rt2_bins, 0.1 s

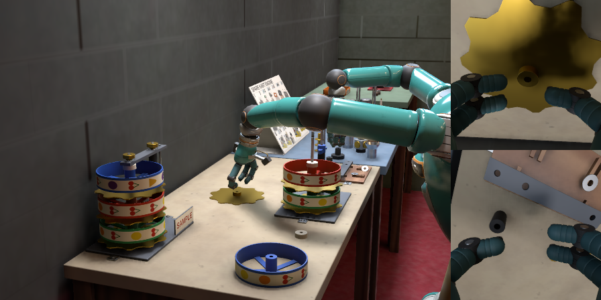R 471 -308 91, -2 9 -100, -46 88 9, 40, tips 0 -29 130, 12 28 131, -12 28 131. L 692 74 38, 25 -14 -96, 19 98 -9, 35, tips 0 27 130, 12 -25 131, -12 -26 131. Base. Camera 82 1750 597, 35 -90 -24, -93 -36 -1

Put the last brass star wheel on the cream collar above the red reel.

0 131 120 123 127 130 128 174 128 128 128 128 128 128 128 128 128 128 128 128 128 128 128 183 128 128 128 128 128 128 128 128 128 128 128 128
